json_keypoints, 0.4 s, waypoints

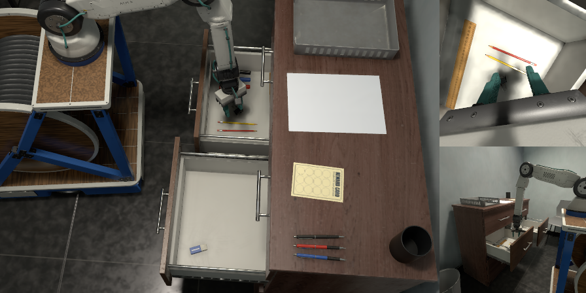R 760 -121 514, 13 -21 -97, -86 -52 0, 51. Camera 649 -1037 2155, 3 42 -91, 100 -5 1
{"arm": {"points": [744.5, -96.0, 630.1, 790.2, -103.1, 513.9, 729.7, -139.5, 513.8]}}

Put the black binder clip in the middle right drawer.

{"arm": {"points": [761.5, -23.8, 545.0, 814.0, -36.7, 432.3, 757.0, -78.3, 432.5]}}
